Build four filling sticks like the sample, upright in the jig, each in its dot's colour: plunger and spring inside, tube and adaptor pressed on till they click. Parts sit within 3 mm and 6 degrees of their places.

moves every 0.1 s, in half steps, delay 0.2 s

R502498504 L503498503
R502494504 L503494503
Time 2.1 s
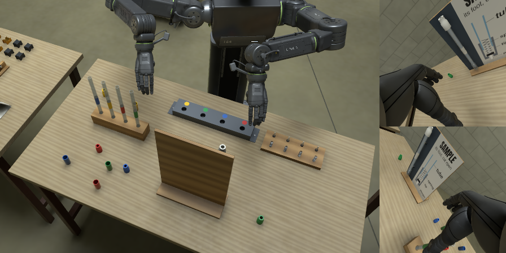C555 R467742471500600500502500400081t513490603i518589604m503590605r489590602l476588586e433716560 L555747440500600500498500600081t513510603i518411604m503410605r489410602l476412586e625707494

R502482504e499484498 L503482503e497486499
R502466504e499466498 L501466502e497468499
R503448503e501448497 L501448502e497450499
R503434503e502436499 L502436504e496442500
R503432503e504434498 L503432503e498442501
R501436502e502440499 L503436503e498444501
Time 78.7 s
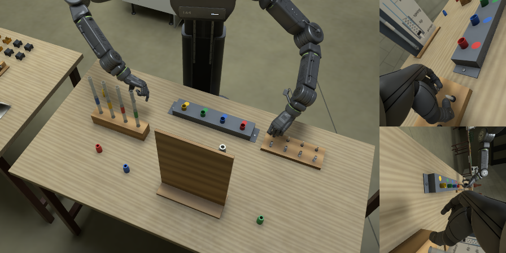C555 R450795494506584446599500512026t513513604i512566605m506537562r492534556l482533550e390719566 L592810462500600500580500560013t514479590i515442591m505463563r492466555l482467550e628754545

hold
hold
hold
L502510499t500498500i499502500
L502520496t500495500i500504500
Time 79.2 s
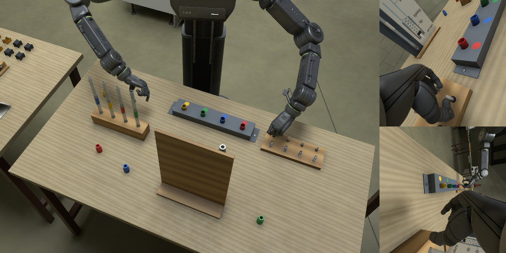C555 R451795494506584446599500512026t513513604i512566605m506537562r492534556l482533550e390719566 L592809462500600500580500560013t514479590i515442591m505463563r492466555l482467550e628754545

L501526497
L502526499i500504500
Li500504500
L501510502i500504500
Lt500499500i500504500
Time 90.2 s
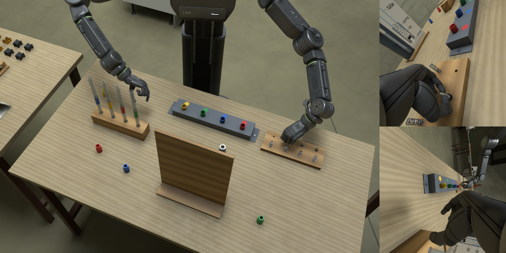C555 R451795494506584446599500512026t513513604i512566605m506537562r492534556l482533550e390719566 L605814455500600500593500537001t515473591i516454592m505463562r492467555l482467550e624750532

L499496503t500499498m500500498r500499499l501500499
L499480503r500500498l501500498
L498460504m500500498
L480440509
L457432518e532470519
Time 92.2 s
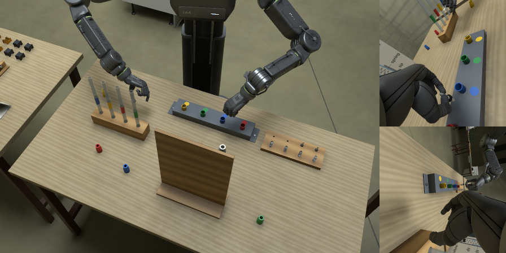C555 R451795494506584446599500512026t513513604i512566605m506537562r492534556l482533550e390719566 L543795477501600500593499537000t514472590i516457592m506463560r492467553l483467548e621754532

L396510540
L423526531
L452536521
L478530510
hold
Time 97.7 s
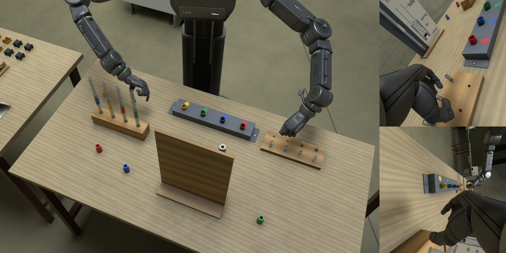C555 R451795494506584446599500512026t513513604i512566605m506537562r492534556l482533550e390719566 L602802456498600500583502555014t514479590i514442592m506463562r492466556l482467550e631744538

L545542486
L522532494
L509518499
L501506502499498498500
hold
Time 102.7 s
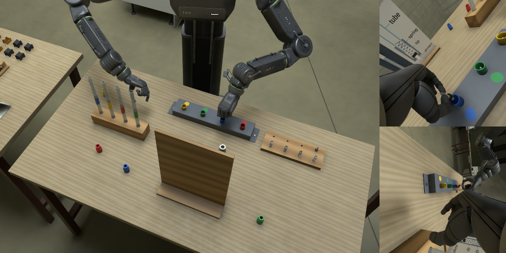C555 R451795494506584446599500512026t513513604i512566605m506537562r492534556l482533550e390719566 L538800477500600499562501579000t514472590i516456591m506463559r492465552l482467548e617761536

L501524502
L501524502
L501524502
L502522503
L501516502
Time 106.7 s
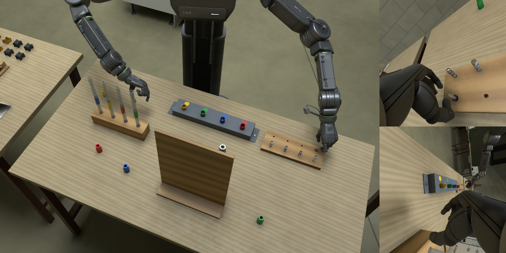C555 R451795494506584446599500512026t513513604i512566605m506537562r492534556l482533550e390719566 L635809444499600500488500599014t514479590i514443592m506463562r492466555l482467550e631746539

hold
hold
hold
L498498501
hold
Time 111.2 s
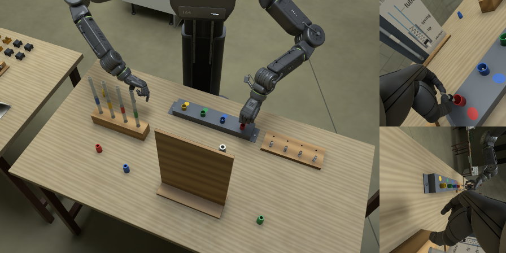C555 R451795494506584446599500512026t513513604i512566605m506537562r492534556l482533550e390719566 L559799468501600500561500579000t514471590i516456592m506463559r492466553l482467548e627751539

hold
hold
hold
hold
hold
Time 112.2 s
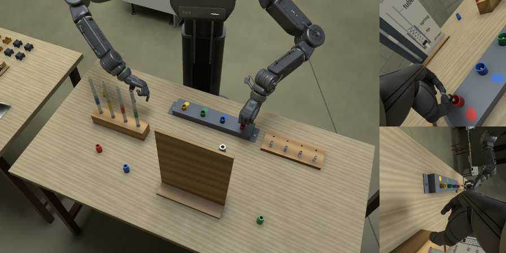C555 R451795494506584446599500512026t513513604i512566605m506537562r492534556l482533550e390719566 L559800468499600499562501579000t514471590i516456592m506463559r492466553l482467548e627751539

L501524502
L501526502
L501526502
L501524502
L501522502
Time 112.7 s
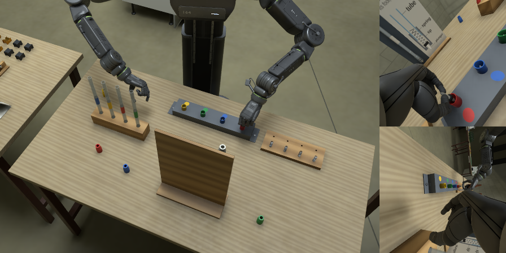C555 R451795494506584446599500512026t513513604i512566605m506537562r492534556l482533550e390719566 L559804468494600495562508578000t514471590i516456592m506463559r492466553l482467548e628753542

L501516502
hold
hold
hold
hold
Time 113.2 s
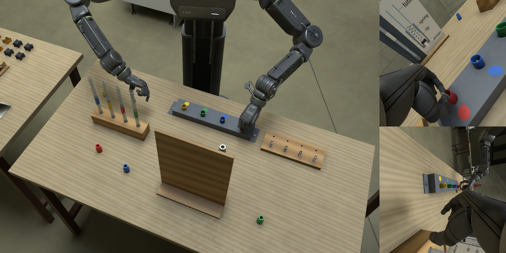C555 R451795494506584446599500512026t513513604i512566605m506537562r492534556l482533550e390719566 L559808468494600495562508578000t514471590i516456592m506463559r492466553l482467548e627754542

Lt500499500i500501500
L501496502t501500500i500501500
Lt500501500i500499500
L501494502t500502500i500498500
L503480501501508497500t500503500i500497500
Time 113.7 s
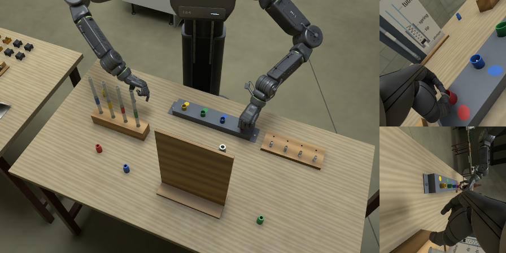C555 R451795494506584446599500512026t513513604i512566605m506537562r492534556l482533550e390719566 L559808468494600495562508578000t514472591i516456593m506463559r492466553l482467548e627754542

L507462496502518496500t500503500i500497500
L523446480505528493500t500508500i499489499m500500501r500500501l500500501
L539440463507534492500t499509500i498487499m500500502r500500502
L547442457507534492500t499506500
L542450461505528493500t500501500m499500502l501500501
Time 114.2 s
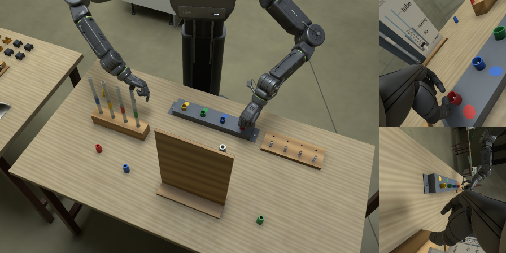C555 R451795494506584446599500512026t513513604i512566605m506537562r492534556l482533550e390719566 L560804467496600496568505573006t515476591i516451592m506463559r492466553l482467548e628751540

L528466477502518496500t500499500r500500501
hold
hold
hold
hold
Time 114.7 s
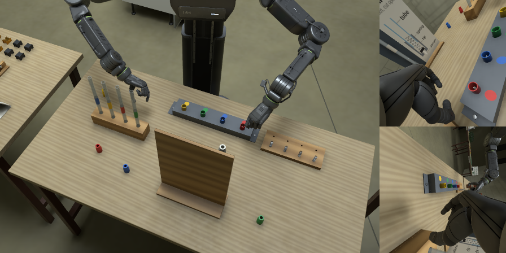C555 R451795494506584446599500512026t513513604i512566605m506537562r492534556l482533550e390719566 L567795460500600500580500561017t514481591i514440592m505463562r492466555l482467550e629745534

hold
Lt500502503i500497505m500500504
Lt500510510i501488511m499496519
Lt501521513i502478512m499476537
Lt501525510i505478508m501456537
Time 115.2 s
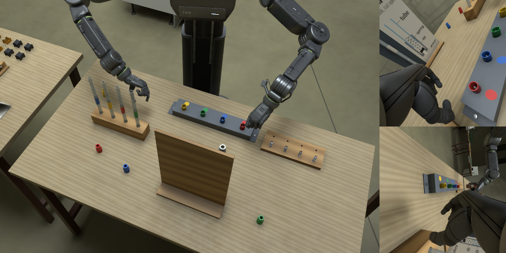C555 R451795494506584446599500512026t513513604i512566605m506537562r492534556l482533550e390719566 L567795460500600500580500560017t514481591i514439593m505463563r492466555l482467550e629745534

Lt500519503i505485502m502455524
Lt498510500i502494500m500467507
Lt498504499i502498499m500484500
hold
L503500501t500496501i501504501m500503500
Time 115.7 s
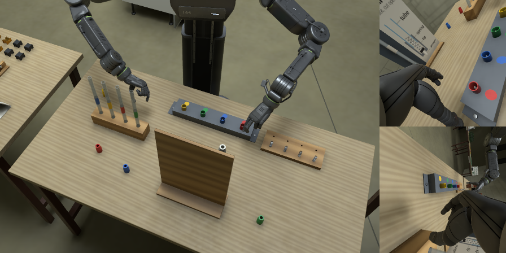C555 R451795494506584446599500512026t513513604i512566605m506537562r492534556l482533550e390719566 L567795460500600500580500560078t515507604i519412605m505421606r492466555l482467550e629745534

L515502494t500491501i500510501m500510500
L532508484t500489501i500515501m500512500
L555516471t500488500i500512500m500512500
L574522460t500489500i500511500m500512500
L584526453t499489500i500512500m500512500
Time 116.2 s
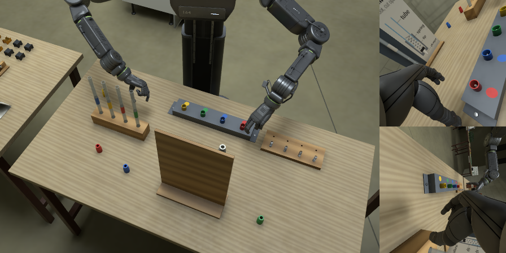C555 R451795494506584446599500512026t513513604i512566605m506537562r492534556l482533550e390719566 L568795460500600500580500560073t513504605i520419606m505418605r492466555l482467550e629745534

L585530455t500487500i500512500m500512500
L566536466t500489500i500505500m500505500
L544540479t500497500i500504500m500505500
L520532491t500497500m500503500
Lt500499499i500503499
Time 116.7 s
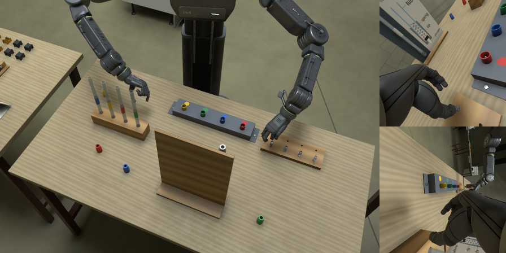C555 R451795494506584446599500512026t513513604i512566605m506537562r492534556l482533550e390719566 L584801451500600500580500560034t513484605i520438605m505437605r492466555l482467550e627746532

Lt500498500i500501500m500502500
Lt500497500i500502500
Lt500498500r500500499l500500499
Lt500499500i500499500r500500501l500500501
L501502502t500495500i500505500m500505500
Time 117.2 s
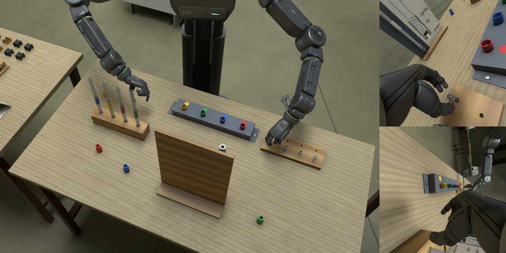C555 R451795494506584446599500512026t513513604i512566605m506537562r492534556l482533550e390719566 L587805449500600500580500560028t513481605i520441605m505440605r492466555l482467550e625747532

L499512503l500500501
L499518503t500495500m500505500
L499522503t500495500i500505500m500505500
L501518502t500495500i500505500m500505500
L501512502t500495500i500505500m500505500
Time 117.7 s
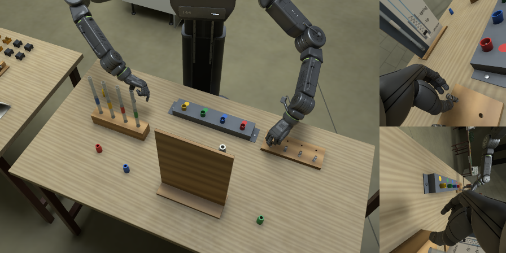C555 R451795494506584446599500512026t513513604i512566605m506537562r492534556l482533550e390719566 L587807449500600500580500560018t513476605i520446605m505445605r492466556l482467550e625748532

Lt500495500i500506500m500505500
Lt500495500i500506500m500505500
Lt500495500i500506500m500505500
Lt500497499i500502499m500501499
Lt500492497i499503498m500503498r500500498l500500498
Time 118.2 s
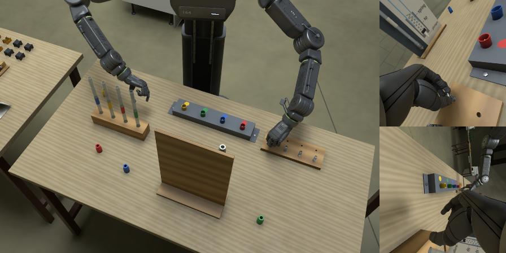C555 R451795494506584446599500512026t513513604i512566605m506537562r492534556l482533550e390719566 L587809449500600500580500560006t513470605i520452606m505452606r492466556l482467550e624749531

hold
L499488503500502500500t501491497i499505498m500505498r500500497
L499468503t501493498l501500498
L485448511500506500500e515478498
L464436521500510500500r500500498l501500498e519472501
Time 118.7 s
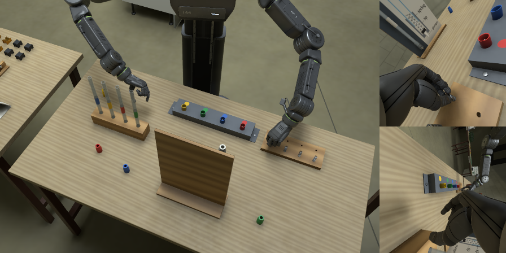C555 R451795494506584446599500512026t513513604i512566605m506537562r492534556l482533550e390719566 L587809449500600500580500560003t513468604i520454605m505453605r492466554l482467549e624749531

L433438536500516500500
L405452551500518500500
L386468562501520502500t501492498r500499498l500499499
L374480566501520502500
L371486568501520502500
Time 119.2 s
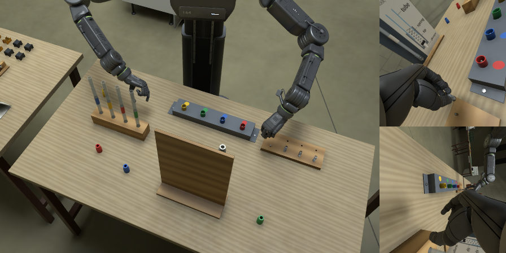C555 R451795494506584446599500512026t513513604i512566605m506537562r492534556l482533550e390719566 L580799453501600500583500555002t513469605i521455605m505453605r492466551l483467546e627745532

L371488568501518502500
L372488570501518502500
L372488570501518502500
L372488570500520500500
L372488567500520500500
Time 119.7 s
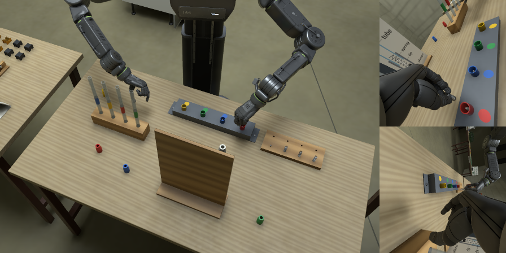C555 R451795494506584446599500512026t513513604i512566605m506537562r492534556l482533550e390719566 L552795467500600500590500543002t513469605i521455605m505453605r492465550l482466546e624748530

L372486567500520500500
L374488569501520502500
L374488569501518502500
L374488569501518502500
L379494566500518500500
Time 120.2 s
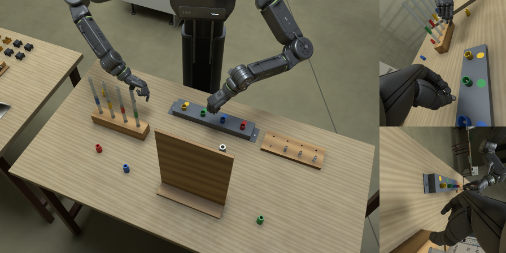C555 R451795494506584446599500512026t513513604i512566605m506537562r492534556l482533550e390719566 L526793480501600500596499530002t513469605i521455605m505453605r492465550l482466546e612755524

L386504562498520501500
L407520552498518501500
L436534537499516503500
L465536523501510502500
L485524511
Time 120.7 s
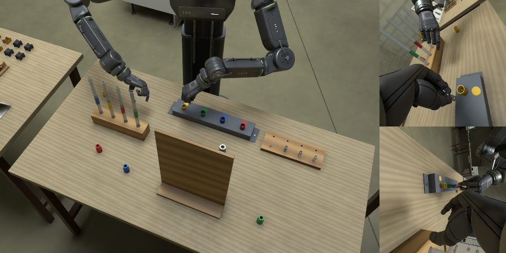C555 R451795494506584446599500512026t513513604i512566605m506537562r492534556l482533550e390719566 L501793493501600500599499517002t513469605i521455605m505453605r492465550l482466546e594762518

hold
hold
Lt502492497i498504499l500500499
hold
hold
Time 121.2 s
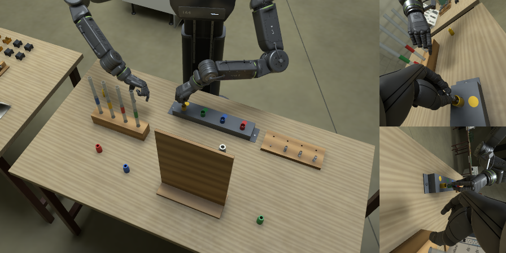C555 R451795494506584446599500512026t513513604i512566605m506537562r492534556l482533550e390719566 L497798496500600500599500512002t513469605i521455605m505453605r492465550l482466546e590764519

L504500500
L506502499
L506510499
L505518501
L504524502
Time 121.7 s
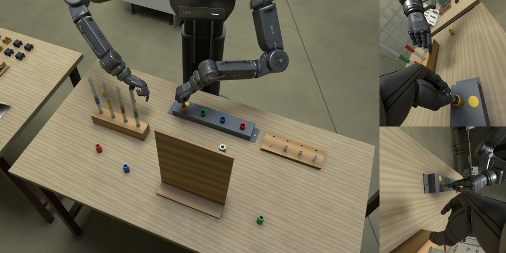C555 R451795494506584446599500512026t513513604i512566605m506537562r492534556l482533550e390719566 L497798496500600500599500512002t514469605i520454606m505454605r492465550l482466545e590764519

L502526503
L501526502
L501524502
L501516502t500492498m500503499
hold
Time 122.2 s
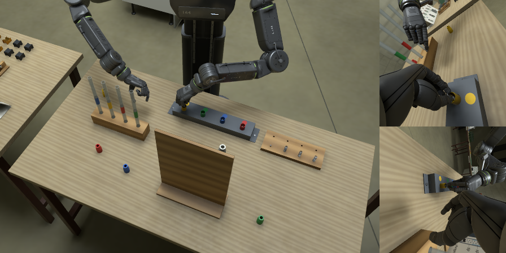C555 R451795494506584446599500512026t513513604i512566605m506537562r492534556l482533550e390719566 L497803495500600500599500512002t514469605i520454606m505454605r492465550l482466545e590765520

L504502502
hold
hold
hold
hold
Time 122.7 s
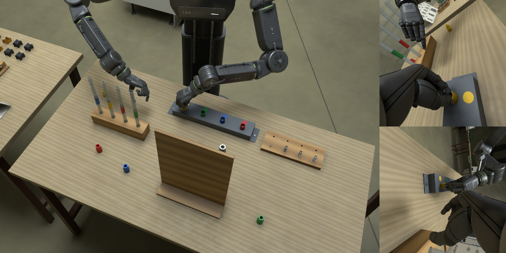C555 R451795494506584446599500512026t513513604i512566605m506537562r492534556l482533550e390719566 L497805495500600500599500512003t514469605i520454606m505453606r492465550l482466545e590766521

hold
Lt500496499i500503499m500502499
L501498502t500501500i500501500m500501500
Li500499500m500499500
L501494502t500501500i500498500m500498500
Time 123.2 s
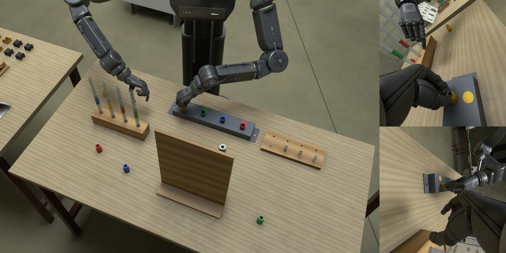C555 R451795494506584446599500512026t513513604i512566605m506537562r492534556l482533550e390719566 L497805495500600500599500512003t514469605i520454606m505453606r492465550l482466545e590766521

L503480501t500501500i500497500m500497500
L508460498500498500500t500502500i500497500m500497500
L531448486500492500500t500507499i499491499m500492499r500500502l500500501e528476484
L558444473500488500500t500510499i499489499m500490499l500500503
L590458457500484500500
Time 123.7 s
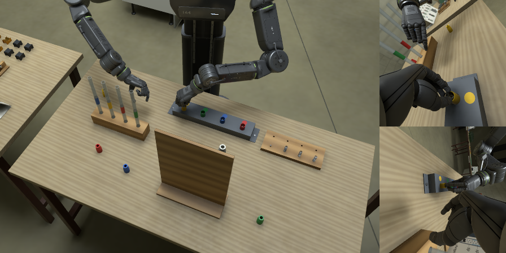C555 R451795494506584446599500512026t513513604i512566605m506537562r492534556l482533550e390719566 L497802495500600500599500513008t513471605i521451606m505450606r492465550l482466545e591765520

L615474447500484500500t499505500i500495500r500500502
L627490440500484500500l500500501
L632498437500484500500l500500501
L631502435500482500500r500500502l500500501
L631504435500482500500l500500501
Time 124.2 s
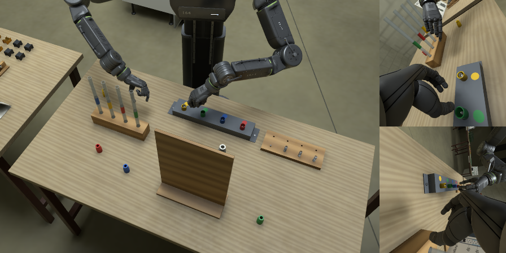C555 R451795494506584446599500512026t513513604i512566605m506537562r492534556l482533550e390719566 L512795488500600500598500521028t513481604i520440605m505440605r492465552l482466547e605759521

L634504436499482498500
L634504436499484498500r500501501
L634504436499484498500r500501501l501501501
L631502435500484500500
L631502435500482500500
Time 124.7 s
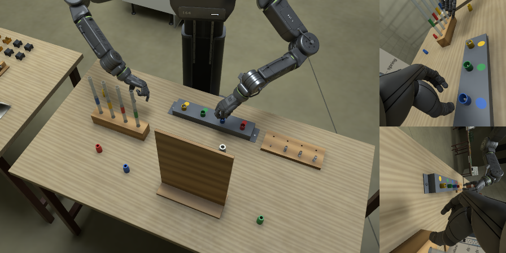C555 R451795494506584446599500512026t513513604i512566605m506537562r492534556l482533550e390719566 L541796473500600500594500534028t513481605i520440605m505440605r492465555l482466549e620751528

L631502435500482500500
L632504437499482498500
L632504437499482498500
L632504437499482498500
L630506436499482498500
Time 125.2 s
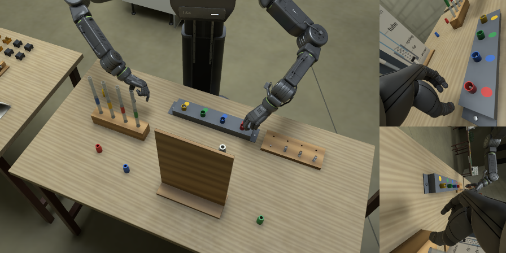C555 R451795494506584446599500512026t513513604i512566605m506537562r492534556l482533550e390719566 L568796460500600501589500545028t512481605i520440605m505440605r492466555l482467550e627745532

L623516440499482498500
L609528448499484498500
L582538462499486498500
L551544477499488498500
L524534490
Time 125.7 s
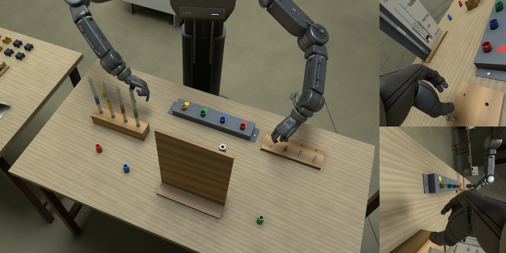C555 R451795494506584446599500512026t513513604i512566605m506537562r492534556l482533550e390719566 L594799447500600501583500556028t512481605i520440605m505440605r492466555l482467550e626744530

hold
L503506501
hold
hold
hold
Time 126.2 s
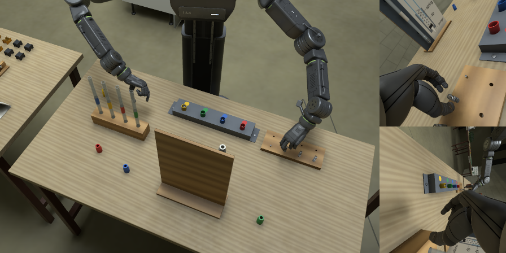C555 R451795494506584446599500512026t513513604i512566605m506537562r492534556l482533550e390719566 L601805443500600500580500560028t512481605i520440605m505440605r492466555l483467550e623746528

hold
hold
L497498502
hold
hold
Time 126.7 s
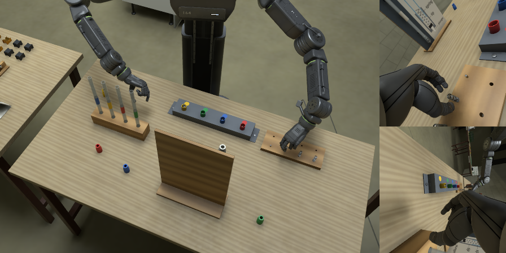C555 R451795494506584446599500512026t513513604i512566605m506537562r492534556l482533550e390719566 L601805443500600500580500560028t512481605i520440605m505440605r492466555l483467550e623746528

hold
hold
L501506502t500495500i500505500m500504500
L501516502
L499522503t500495500i500505500m500504500
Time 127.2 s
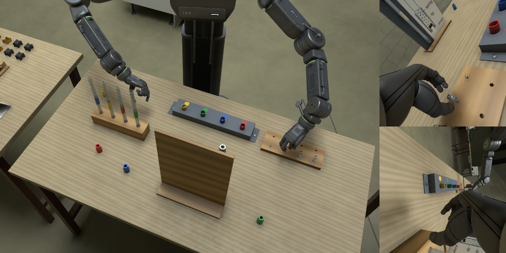C555 R451795494506584446599500512026t513513604i512566605m506537562r492534556l482533550e390719566 L601805443500600500580500560028t512481605i520440605m505440605r492466555l483467550e623746527

L499522503t500496500i500505500m500505500
L499514503t500496500i500505500
Lt500496500i500505500m500505500
Lt500495500i500505500m500505500
Lt500495500i500505500m500505500
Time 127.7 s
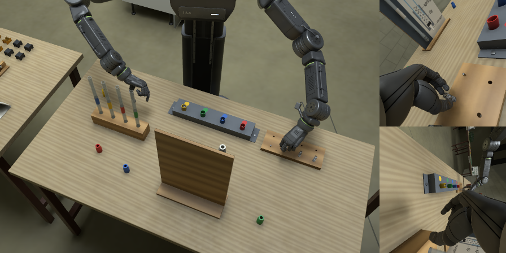C555 R451795494506584446599500512026t513513604i512566605m506537562r492534556l482533550e390719566 L601809443500600500580500560015t513475605i520448605m505447605r492466555l483467550e622748527

Lt500495500i500506500m500505500
L501500502i500506500m500505500
Lt500497499i500502499m500501499
L501498502t501492497i499503498m500502498r500500498l500500499
L499482503i499502497l500500498e508486498
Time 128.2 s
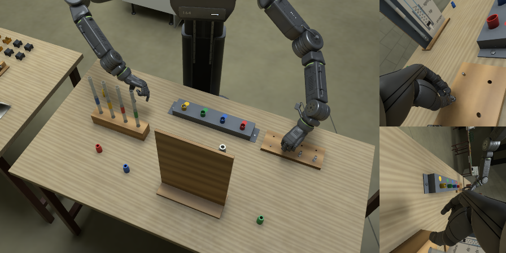C555 R451795494506584446599500512026t513513604i512566605m506537562r492534556l482533550e390719566 L601809443500600500580500560004t513470605i520454606m506453606r492466555l483467550e622748527

L496462505500502500500i499500498r500500497
L480442514500508500500t501495498m499502499l500500498
L460434526500514500500t501496499i499502499r500500498
L426442540500518500500t501497499l500499499
L403458552500518500500t501496499i499504499r499499499l500499499
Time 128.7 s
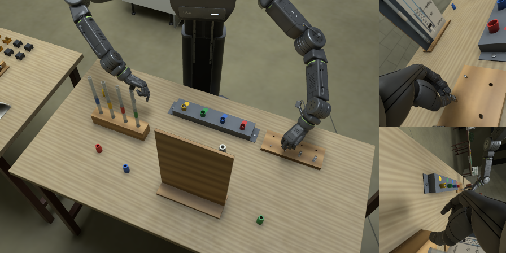C555 R451795494506584446599500512026t513513604i512566605m506537562r492534556l482533550e390719566 L600805444501600500581499559003t513469604i520453605m506452605r492466553l482467548e624745528

L387474561501518502500t501495499r499499499l500499499
L380482565501518502500r500499499
L379486566501520502500r500499499l500500499
L379488566501520502500
L377488567501520502500
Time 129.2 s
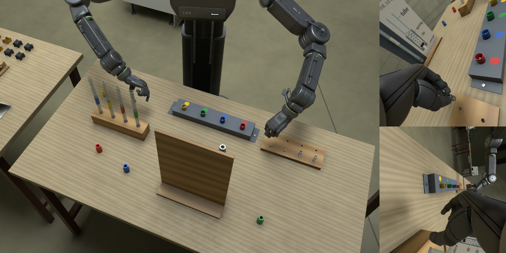C555 R451795494506584446599500512026t513513604i512566605m506537562r492534556l482533550e390719566 L581796453501600500587499549003t513469604i520454605m505452605r491465551l482466546e628743531

L379488566501520502500
L379488566501520502500
L379488566501520502500e470520476
L379488566501518502500
L380488565501518502500
